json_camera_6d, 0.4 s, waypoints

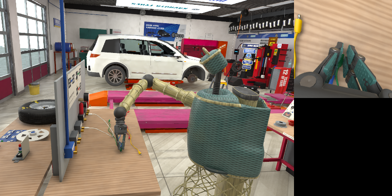R -175 329 1405, 5 98 -21, -97 0 -24, 12. Base. Camera 725, 6 -96 -26
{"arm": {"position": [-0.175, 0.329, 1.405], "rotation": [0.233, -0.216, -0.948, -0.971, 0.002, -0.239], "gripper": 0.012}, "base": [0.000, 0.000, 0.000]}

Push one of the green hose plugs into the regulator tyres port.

{"arm": {"position": [-0.173, 0.330, 1.399], "rotation": [0.234, -0.215, -0.948, -0.971, 0.001, -0.239], "gripper": 0.009}, "base": [0.000, 0.000, 0.000]}
